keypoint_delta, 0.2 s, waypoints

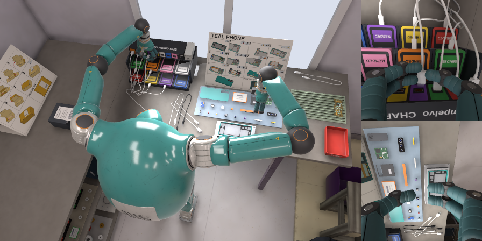R 257 1154 674, -1 100 -1, -21 -1 -98, 18, tips 0 -18 129, 12 17 130, -12 17 131. L -297 1204 1039, -7 100 -3, -97 -7 25, 7, tips 0 14 129, 12 -7 130, -12 -13 130. Base. Camera 1348, -8 88 47, 100 9 0

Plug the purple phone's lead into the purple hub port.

R500500500501500504499500496t500500500i500500500m500500500 L503502504512501504498499507t500486492i500510495m500511495
